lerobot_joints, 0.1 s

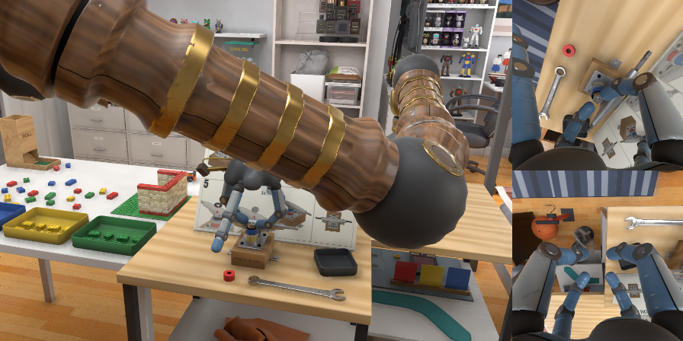R joints 72 59 -71 82 57 -102 -45, 657 -598 162, 0 0 -100, 69 72 0, 50, tips 0 -35 179, 35 0 178, 0 35 178, -35 0 178. L joints -27 71 -78 32 69 -81 -45, 687 -293 91, 0 0 -100, 25 97 0, 21, tips 0 20 162, 140 0 162, 0 -21 163, -145 0 159. Torso joints 407. Base. Camera -173 -537 543, 91 25 -34, 27 -96 2
{"right_j1.pos": 71.6, "right_j2.pos": 59.1, "right_j3.pos": -70.6, "right_j4.pos": 81.7, "right_j5.pos": 57.2, "right_j6.pos": -101.5, "right_j7.pos": -44.9, "right_grip.pos": 25, "right_thumb_x.pos": 0.0, "right_thumb_y.pos": -34.7, "right_thumb_z.pos": 178.8, "right_index_x.pos": 34.5, "right_index_y.pos": 0.0, "right_index_z.pos": 178.4, "right_middle_x.pos": 0.0, "right_middle_y.pos": 34.5, "right_middle_z.pos": 178.4, "right_ring_x.pos": -34.5, "right_ring_y.pos": 0.0, "right_ring_z.pos": 178.4, "left_j1.pos": -27.3, "left_j2.pos": 71.4, "left_j3.pos": -78.3, "left_j4.pos": 32.0, "left_j5.pos": 69.5, "left_j6.pos": -81.0, "left_j7.pos": -45.1, "left_grip.pos": 11, "left_thumb_x.pos": 0.0, "left_thumb_y.pos": 19.9, "left_thumb_z.pos": 162.4, "left_index_x.pos": 140.5, "left_index_y.pos": 0.0, "left_index_z.pos": 162.4, "left_middle_x.pos": 0.1, "left_middle_y.pos": -20.7, "left_middle_z.pos": 162.8, "left_ring_x.pos": -144.7, "left_ring_y.pos": 0.0, "left_ring_z.pos": 158.8, "t1.pos": 407.2, "forward.pos": 0.0, "left.pos": 0.0, "turn_left.pos": 0.0}

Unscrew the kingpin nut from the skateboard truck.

{"right_j1.pos": 71.6, "right_j2.pos": 59.1, "right_j3.pos": -70.6, "right_j4.pos": 81.7, "right_j5.pos": 57.2, "right_j6.pos": -101.5, "right_j7.pos": -44.9, "right_grip.pos": 26, "right_thumb_x.pos": 0.0, "right_thumb_y.pos": -34.8, "right_thumb_z.pos": 178.8, "right_index_x.pos": 34.9, "right_index_y.pos": 0.0, "right_index_z.pos": 178.6, "right_middle_x.pos": 0.0, "right_middle_y.pos": 34.9, "right_middle_z.pos": 178.6, "right_ring_x.pos": -34.9, "right_ring_y.pos": 0.0, "right_ring_z.pos": 178.6, "left_j1.pos": -27.3, "left_j2.pos": 71.4, "left_j3.pos": -78.8, "left_j4.pos": 32.3, "left_j5.pos": 69.5, "left_j6.pos": -81.0, "left_j7.pos": -68.7, "left_grip.pos": 11, "left_thumb_x.pos": 0.0, "left_thumb_y.pos": 19.9, "left_thumb_z.pos": 162.3, "left_index_x.pos": 143.5, "left_index_y.pos": 0.0, "left_index_z.pos": 159.4, "left_middle_x.pos": 0.2, "left_middle_y.pos": -20.1, "left_middle_z.pos": 163.1, "left_ring_x.pos": -146.3, "left_ring_y.pos": 0.0, "left_ring_z.pos": 158.0, "t1.pos": 407.2, "forward.pos": 0.0, "left.pos": 0.0, "turn_left.pos": 0.0}
